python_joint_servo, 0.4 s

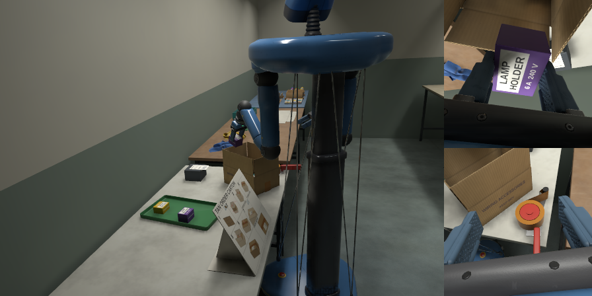R joints 22 -3 122 70 -111 111, 411 -138 325, 18 87 -45, 98 -19 2, 94. L joints 11 -10 142 -3 -105 11, 407 290 293, 43 14 -89, -39 92 -5, 54. Torso joints 767. Base. Camera -1455 800 850, 93 -21 -30, -24 -97 -7
right.servo_j([0.383, -0.055, 2.124, 1.222, -1.936, 1.934])
right.gripper.move(0.094)
left.servo_j([0.191, -0.173, 2.477, -0.052, -1.836, 0.191])
left.gripper.move(0.054)
torso.move(0.767)
base.move(0.000, 0.000, 0.000)

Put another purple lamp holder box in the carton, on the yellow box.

right.servo_j([0.383, -0.054, 2.122, 1.222, -1.936, 1.934])
left.servo_j([0.201, -0.143, 2.453, -0.041, -1.886, 0.187])
left.gripper.move(0.051)
